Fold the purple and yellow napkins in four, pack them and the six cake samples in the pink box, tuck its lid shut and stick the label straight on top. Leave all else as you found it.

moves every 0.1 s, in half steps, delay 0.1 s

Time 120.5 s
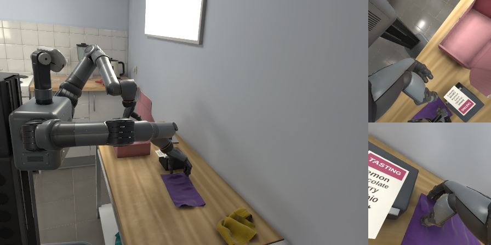C519 R508664536501600500599499513046t518522625i527582626m506587624r483591621e457584453 L457618554567573514572432515036t517479624i526427625m506427625r485427621e386538606

Rt499479500i501510499m500504500r500500499
Rr500501500
hold
hold
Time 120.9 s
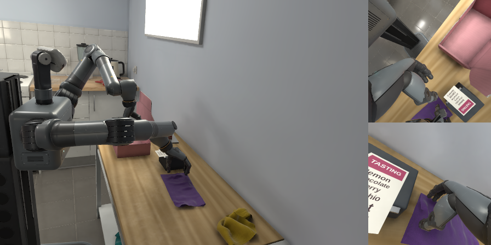C519 R507663536501600500599499513066t517506624i527588625m506589624r484589621e457583453 L457618554567573514572432515036t517479624i526427625m506427625r485427621e386538606

R497508502500494500500t500500499m500499500r500499500
R496514505500486500500t500503500i500499500
R496518505500484500500t500502500r500499500
R496518505500486500500t500499500i500501500m500501500r500501500
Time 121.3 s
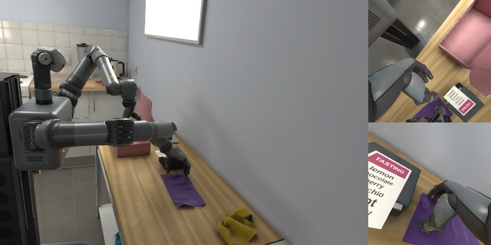C519 R507665537501600500598499518068t517505624i527590625m506589624r484590621e457584452 L457618554567573514572432515036t517479624i526427625m506427625r485427621e386538606

R498516504500492500500t500496500m500502500r500502500
R498512501500496500500
R498510501
R500510500m500501500
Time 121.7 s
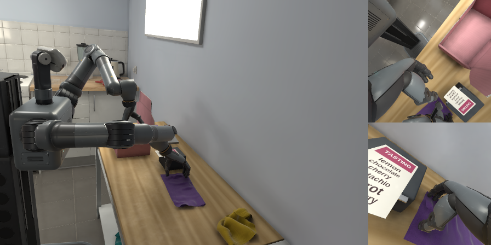C519 R506668537501600500597499525071t517503624i528590625m506590624r483591621e457586452 L457618554567573514572432515036t517479624i526427625m506427625r485427621e386538606

hold
R499510498
hold
hold
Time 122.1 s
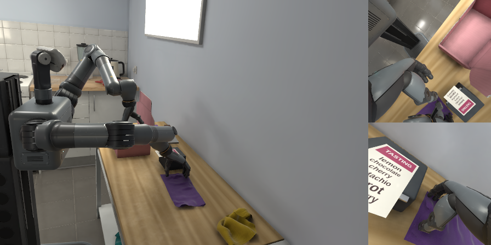C519 R506668538501600500597499525071t516503624i528590625m506591624r483591621e457586452 L457618554567573514571432515036t517479624i526427625m506427625r485427621e386538606

Rt501499500
Rt501497500i500502500m500502500r500502500
R497508499499502498500t501496500
R494508499499504498500t501493500i500504500m500504500r500504500
R494508499
R494508499502504499500t502492499i500504499m500504500r500504500
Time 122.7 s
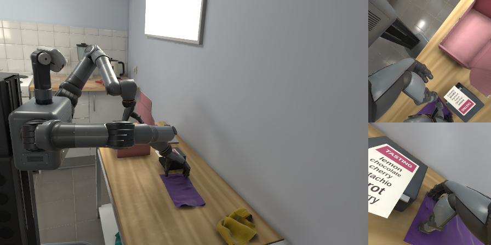C519 R506668538501600500597500524076t516501624i528592625m506593624r483593621e457586452 L457618554567573514572432515036t517479624i526427625m506427625r485427621e386538606

R494508499i500503500
R493508500t502492499i500504500m500504500r500504500
R493508500499502498500m500504500
R494508499499504498500t501494499m500504500
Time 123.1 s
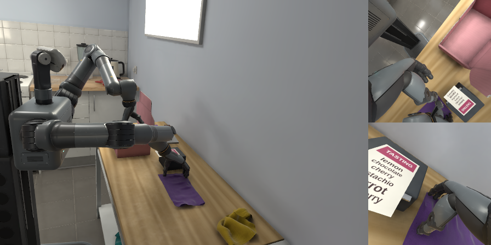C519 R505668538501600501598499522085t517495623i528597625m506596624r483597621e457586452 L457618554567573514572432515036t517479624i526427625m506427625r485427621e386538606

Rm500504500
Rt501499500
Rt501500500
Rt501501500
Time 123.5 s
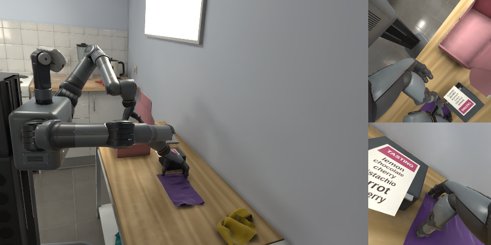C519 R504669538501600500598499521092t517491623i528599625m506600624r483599621e457586453 L457618554567573514571432515036t517479624i526427625m506427625r485427621e386538606

R499504498t500503501r500498500
R499498498t500508502i500498500m500498500r500495500
R500492500t500510502i500496500m500497500
R502488499t500510502i500496501
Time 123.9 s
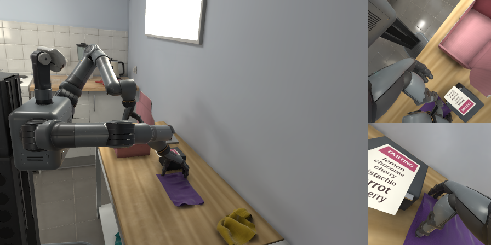C519 R504668538501600500598499521091t517492623i528598625m506601624r483597621e457586453 L457618554567573514572432515036t517479624i526427625m506427625r485427621e386538606

R501482494500508500500t500505500m500498500r500498500
R502474489500520500500t499495499i500504500m500501500r500505500
R503468486502530499500t499493499
R502468484500532500500i500504499
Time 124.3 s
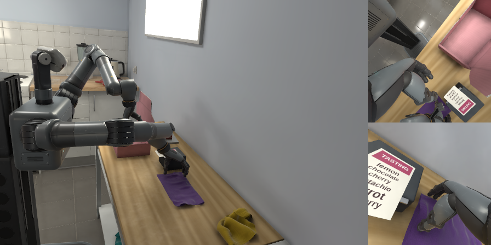C519 R504665536501600500599499513080t517500625i528595626m506598624r483595621e457584452 L457618554567573514572432515036t517479624i526427625m506427625r485427621e386538606

R501476483500532500500r500502500
R501488483500534500500t500499500
R501498483500534500500i500501500
R502500482500532500500
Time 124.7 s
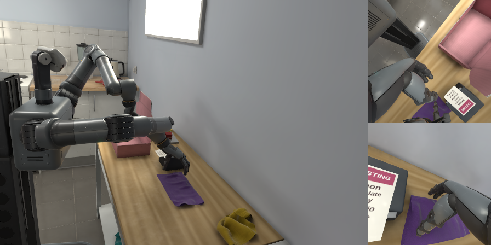C519 R505659533501600500599499488089t516494624i528599625m506600624r483600621e456581454 L457618554567573514572432515036t517479624i526427625m506427625r485427621e386538606

R502500482500532500500
R499498481498532501500
R499498481498532501500
R501500483500534500500
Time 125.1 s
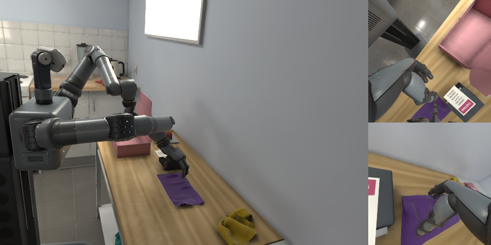C519 R505659529501600500593499464090t516493624i528600625m506600624r483600621e456581457 L457618554567573514572432515036t517479624i526427625m506427625r485427621e386538606

R501500483500532500500
R499500481500532500500
R499500481500532500500
R501500483500532500500
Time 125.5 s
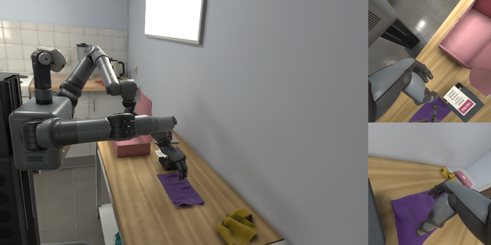C519 R505659525501600500581499442090t516493624i528600625m506600624r483600621e457582459 L457618554567573514572432515036t517479624i526427625m506427625r485427621e386538606

R501498483500534500500
R501498480500534500500
R501500480500532500500
R499500481501532502500
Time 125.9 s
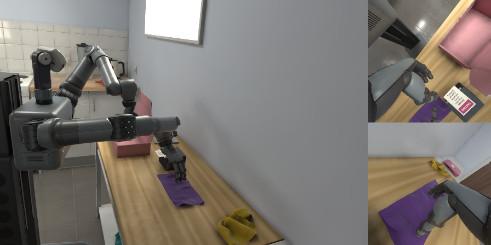C519 R505659520501600499564499423090t516493624i528600625m506600624r483600621e457583462 L457618554567573514572432515036t517479624i526427625m506427625r485427621e386538606

R498500487501524502500
R501500494500512500500
hold
hold
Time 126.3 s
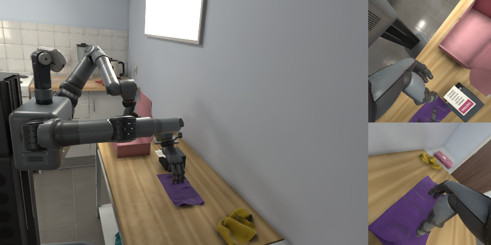C519 R505659518501600500549499413090t516493624i528600625m506600624r483600621e457585463 L457618554567573514572432515036t517479624i526427625m506427625r485427621e386538606

hold
R508508494500502500500t500499500i500501500m500502500r500502500 L498482508
R515516490500506500500t500497499i500503499m500504500r500504500 L495464518i500501500
R519520489500506500500 L494458521
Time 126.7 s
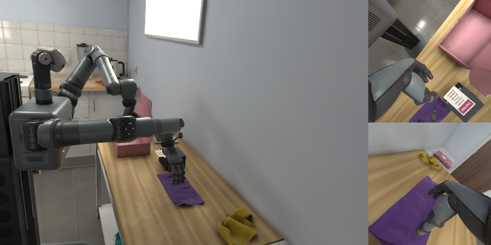C519 R506660517501600500549499413091t516493624i528600625m506600624r483600621e457585463 L457617555567573514572432515036t517479624i526427625m506427625r485427621e385539607

R519520489500506500500t501497499i500503499m500503500r500503500 L494458521m500501500r500501500
R518520488500506500500m500502500r500502500 L494456521t500499500e475500509
R517518489500506500500 L495458518e477500508
R510510493500504500500t500499500m500501500 L495458518e484510516
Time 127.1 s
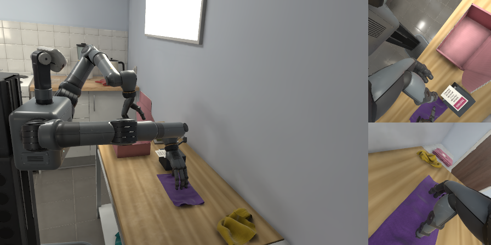C519 R510664515500600500544499410096t517490623i529604624m506604625r482604621e457588464 L455607560567573514572432515035t517479624i526428625m506428625r485427621e380540611

R503504498 L494458521e490518521
R500506500 L494458521
R500512500 L494458521i500501500
R500516500 L495458518502498499500
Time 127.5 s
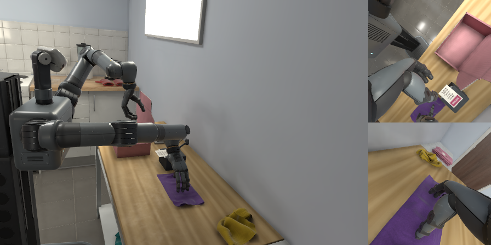C519 R511666514500600499543499410096t517489622i529604624m506605625r482605621e458590465 L454598564566573514572432515034t517479624i526428625m506428625r485428621e376542615

R500514500 L495460518
R500508500 L498476511
hold
hold
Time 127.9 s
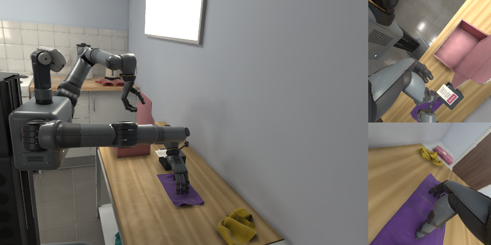C519 R511668514500600499543499410096t517489623i529604624m506605624r482605621e458591465 L453590568567573514571432516034t517479624i526429625m506428625r485428621e374543616

hold
hold
hold
R484504498500488500500 L500500500
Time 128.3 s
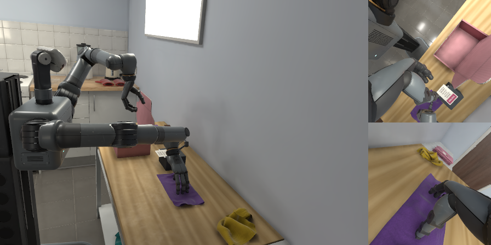C519 R511668514501600499543499410096t517489623i529604624m506605624r482605621e458591466 L453591568567573515571432516034t517479624i526429625m506428625r485428621e374543616

R468506495500476500500
R460506493501472502500m500499501
R458506494501472502500
R459506496500472500500
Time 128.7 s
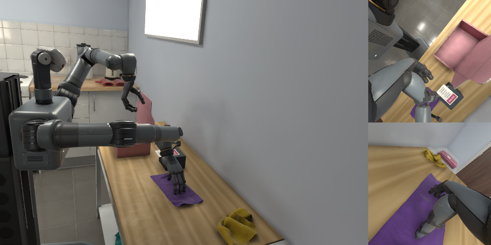C519 R505669513501600499557499418096t517489622i529604624m506607624r482605621e458588460 L453591568567573515571432515034t517479624i526429625m506428625r485428621e374543616

R460506498501470502500m500497501
R460506498499470503500t499500500
R458506499499472503500m500496501
R458506499501472502500
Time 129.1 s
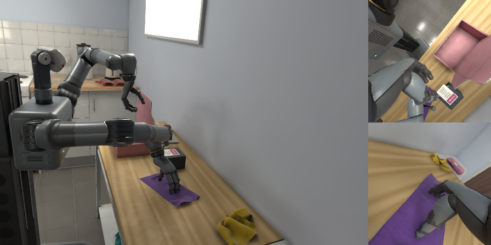C519 R497668513501600499574498432096t517489623i529604624m506607624r482605621e457584453 L453591568567573515571432516034t517479624i526429625m506428625r485428621e374543616

R458508502501470502500m500495501
R458508502499470503500
R456508503499472503500
R457508504500472500500m500495501
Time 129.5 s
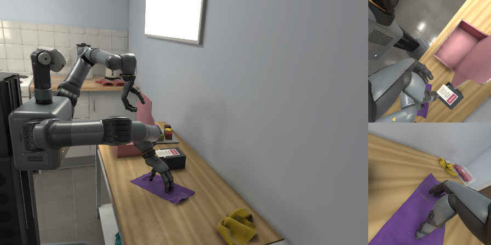C519 R488668513501600499586499450096t517489622i529604624m506607624r482605621e456581448 L453591568567573515571432516034t517479624i526429625m506428625r485428621e374543616

R460508505500472500500m500494501
R473508503499482503500
hold
hold
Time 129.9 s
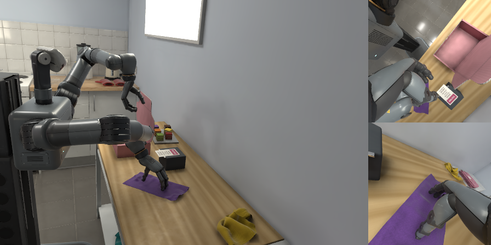C519 R482668514501600499593498464096t517489622i529604624m506605625r482605621e455579445 L453591568567573515571432516034t517479624i526429625m506428625r485428621e374543616

hold
R474508505501488502500m500497500
R452508511501478502500
R444508513501476502500
R447508514498474501500
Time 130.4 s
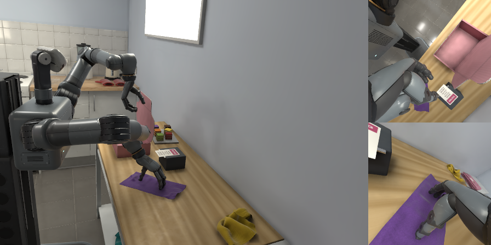C519 R477668516501600500596499471096t517489622i529604624m506604624r482605621e454578444 L453591568567573515571432516034t517479624i526429625m506428625r485428621e374543616

R450508514498474501500m500498501
R451508513500474500500
R451508513500474500500
R454510514498474501500t501500500m500498501
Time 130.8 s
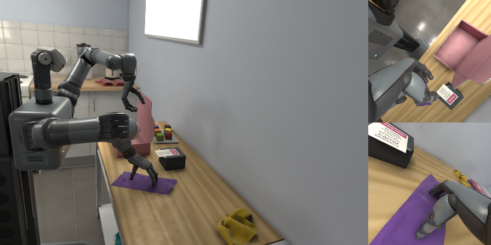C519 R467668519502600500599498490096t516489622i529604624m506604624r482605621e454577445 L453591568567573515571432516034t517479624i526429625m506428625r485428621e374543616

R457510514498474501500
R457510514501474502500m500498501
R459510515501474502500
R464510514500474500500
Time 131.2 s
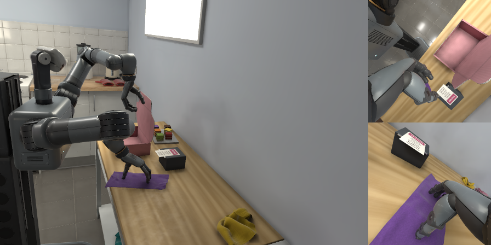C519 R458668522501600500600499509096t516489622i529604624m506606625r482605621e454576446 L453591568567573515571432516034t517479624i526429625m506428625r485428621e374543616

R467510515498474501500t502500500
R469510516499474503500
R476510514501474502500
R481510511501476502500m500496500
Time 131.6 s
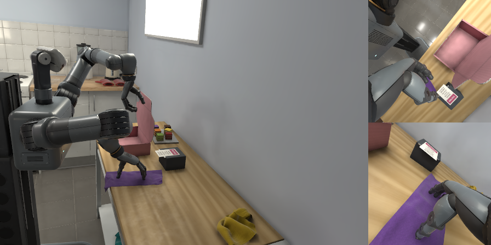C519 R451668526501600500596499527096t517488622i529604624m506606625r482605621e454575447 L453591568567573515571432515034t517479624i526429625m506428625r485428621e374543616

R487510506500484500500
Rt502501500
hold
Rm500498501
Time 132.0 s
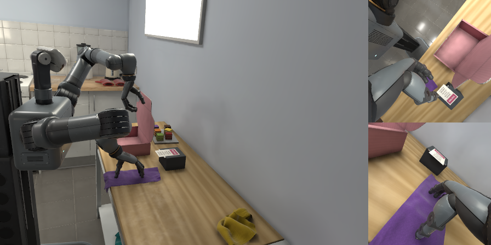C519 R449668527502600500592499538096t517488622i529604624m506604624r482605621e454574446 L453591568567573515571432515034t517479624i526429625m506428625r485428621e374543616

Rt502502500
Rt502502500m500498501
Rt502503500
Rt502504501
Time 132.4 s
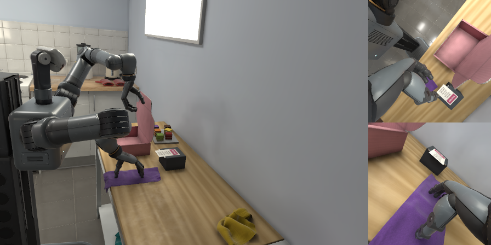C519 R449668527502600500592498538096t517489621i529604624m506605624r482605621e454574446 L453590568567573515571432515034t517479624i526429625m506428625r485428621e374543616

Rt502506502
Rt502505502
Rm500498501
hold
Rt501504501
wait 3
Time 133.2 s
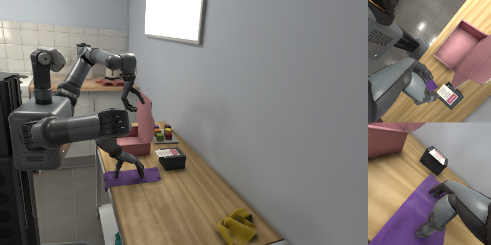C519 R449668527502600500592498538096t517490622i529604624m506605625r482605621e454574446 L453590568567573515571432515034t517479624i526429625m506428625r485428621e374543616

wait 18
Rm500497500
hold
hold
R502510499500500500500
hold
Rm500498501
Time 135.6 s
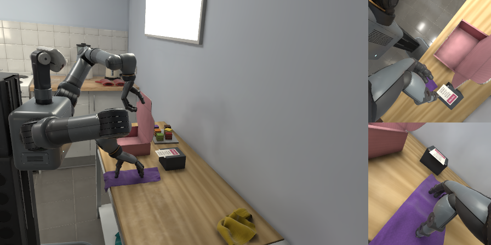C519 R449668527501600500592499539096t517491622i529604624m506605624r482605621e454574446 L453590568567573515571432515034t517479624i526429625m506428625r485428621e374543616

hold
hold
hold
hold
hold
hold
hold
Rm500499501
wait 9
R499510503500496500500
R497510507500492500500
R496510508500490500500
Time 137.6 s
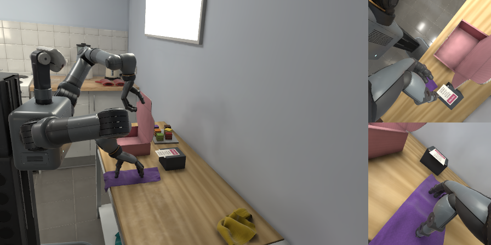C519 R449668527501600500592499540096t517491622i529604624m506605625r482605621e454574446 L453590568567573515571432515034t517479624i526429625m506428625r485428621e374543616

R496510508500490500500m500499500
R494510509501490502500
R494508509501490502500t502502500
R496502505
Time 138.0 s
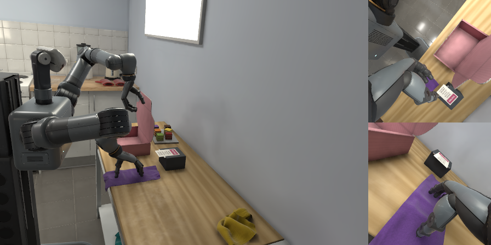C519 R448668529501600500589499546096t516492623i529604624m506605624r482605621e454574446 L453590568567573515571432515034t517479624i526429625m506428625r485428621e374543616

R498494501
R500478500t502501500
R500464500t500498500e489472491
R498452501t499496500m500501500
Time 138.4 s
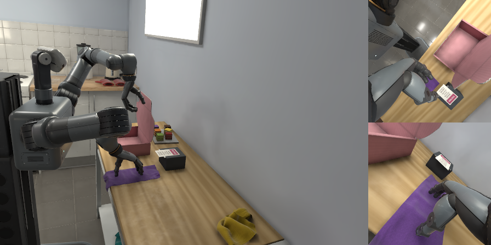C519 R447666530501600500587499548094t518494622i529604624m506604625r482605621e453573445 L453591568567573515571432516034t517479624i526429625m506428625r485428621e374543616

R498450501
R499468498
Rt499499500
hold
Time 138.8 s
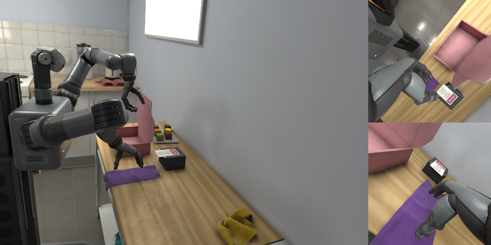C519 R447657530501600500587499548096t517490622i529604624m506605625r482605621e450567442 L453590568567573515571432516034t517479624i526429625m506428625r485428621e374543616

R501500502
hold
hold
B494500500
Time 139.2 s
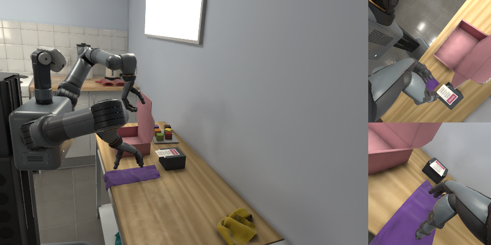C519 R447657530501600500587499548096t517489622i529604624m506605625r482605621e450567442 L453591568567573515571432516034t517479624i526429625m506428625r485428621e374543616

B483500500
B470500500
B459500500
B450500501
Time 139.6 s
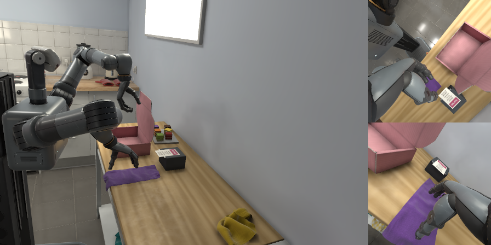C519 R439657528500600500587500548096t517489622i529604624m506605625r482605621e443567441 L445591566566573515572432516034t517479624i526429625m506428625r485428621e367543615

B443500501
B438500501
B436500500
B437500500
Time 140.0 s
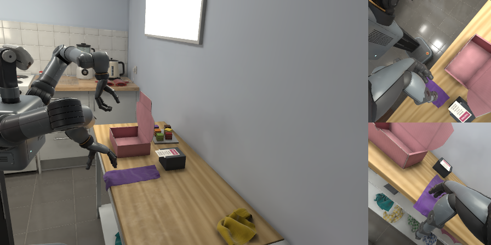C519 R413657523501600500587499549096t517489622i529604624m506605625r482605621e419567437 L419591561566573515572432516034t517479624i526429625m506428625r485428621e343543610

B440500500
B445500500
B452500500
B462500500
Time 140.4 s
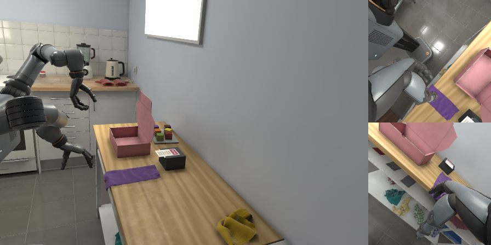C519 R388657518501600500587499549096t517489622i529604624m506605625r482605621e393567432 L393590556567573515571432516034t517479624i526429625m506428625r485428621e317543605

B473500501
B485500501
hold
hold
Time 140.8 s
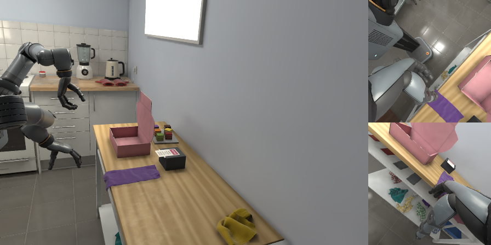C519 R377657517501600500587499549096t517489622i529604624m506605625r482605621e381567429 L383590554567573515571431516034t517479624i526429625m506428625r485428621e304543603

hold
hold
hold
hold
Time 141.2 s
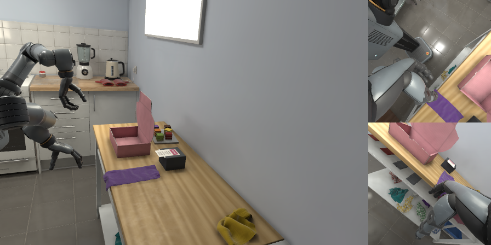C519 R378657517501600500587499549096t517489622i529604624m506605625r482605621e381567429 L384591555567573515571432516034t517479624i526429625m506428625r485428621e304543603

hold
hold
R511498491501514504500t500501500i500498501r500498500 L502506496
R518496481503530508500t500505502i500494502m500499500r500497500 L503510493501500497500
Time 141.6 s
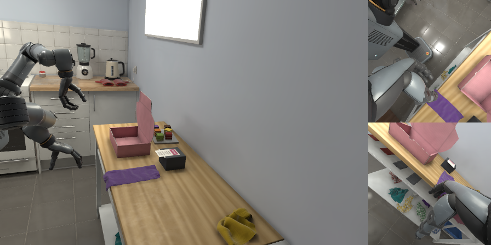C519 R378657517500600500588500548096t517489622i529604624m506605625r482605621e381567429 L384591555567573515571432516034t517479624i526429625m506428625r485428621e304543603

R523496477503536508500t500499500i500497501m500501500 L506514491499502496500
R524498479503534508500t500503501i500497500m500498500 L507514493501502497500
R524498479503534508500m500495500r500498500 L506514494501500497500
R523498477503536508500t500505501i500498500m500496500r500496500 L504514492501500497500
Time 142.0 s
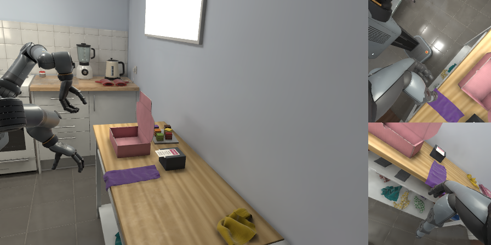C519 R383656512495600503597504523094t517491623i528599625m506604625r482602621e381568427 L385594553568571515570430515034t517479624i526429625m506428625r485428621e306543602

R522496478501536509500i500499500m500495500 L504514492499502496500
R523496477501534509500t500503501i500496501m500499500r500496500 L507512493499502496500
R523498477503534508500t500512502i499491501m500496500 L506512494501500497500
R524498479503534508500t500503500i500497500m500496500r500497500 L504514492501500497500
